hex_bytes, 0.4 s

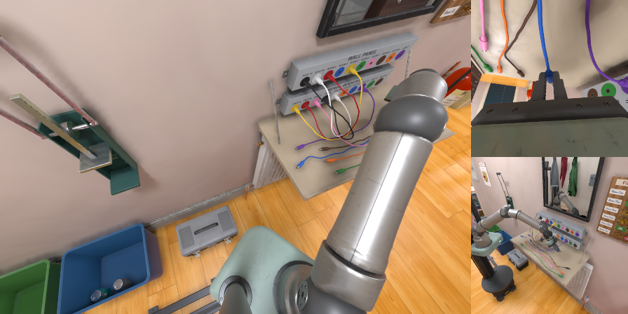R 673 520 563, 47 79 38, -72 10 69, 12. Camera 1476, 0 85 52, 100 0 0

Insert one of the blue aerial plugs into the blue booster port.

7E49546ED6BF75A4B1FF0
